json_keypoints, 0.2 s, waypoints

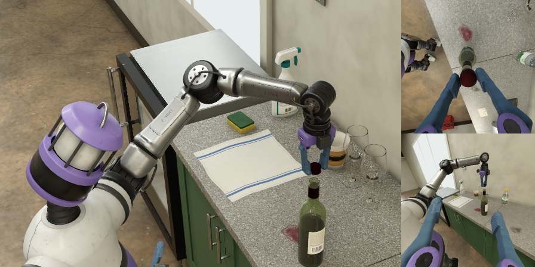R 370 -65 1310, 1 100 -9, 93 -4 -36, 100. L 515 447 1212, 0 1 -100, 70 71 0, 32. Camera 818 -912 2311, -34 74 -58, 92 38 -6
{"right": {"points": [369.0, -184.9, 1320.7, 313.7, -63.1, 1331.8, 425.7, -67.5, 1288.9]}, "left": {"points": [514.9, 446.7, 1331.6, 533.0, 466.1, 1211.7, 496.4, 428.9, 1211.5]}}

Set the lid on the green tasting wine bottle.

{"right": {"points": [368.6, -184.6, 1320.9, 313.3, -62.8, 1331.9, 425.3, -67.2, 1289.1]}, "left": {"points": [516.1, 437.3, 1320.6, 523.6, 444.6, 1200.6, 509.6, 430.4, 1200.6]}}
